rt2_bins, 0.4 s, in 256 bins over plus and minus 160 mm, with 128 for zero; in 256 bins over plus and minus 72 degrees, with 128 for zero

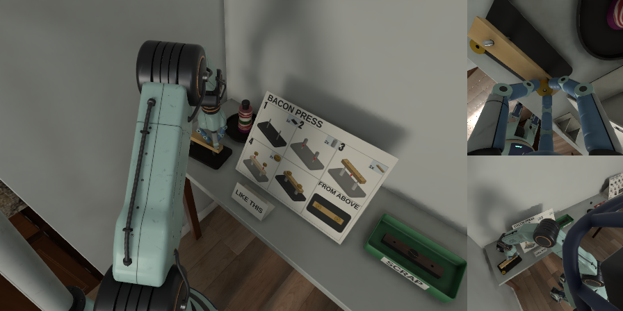R 528 178 81, 0 0 -100, 9 -100 0, 19, tips 0 -18 145, 16 6 145, -13 12 145. Base. Camera -71 -189 811, 59 29 -76, 43 -90 -1

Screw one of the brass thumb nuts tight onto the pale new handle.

0 129 128 127 128 128 128 213 128 128 128 127 129 128 127 127 128 128 128 128
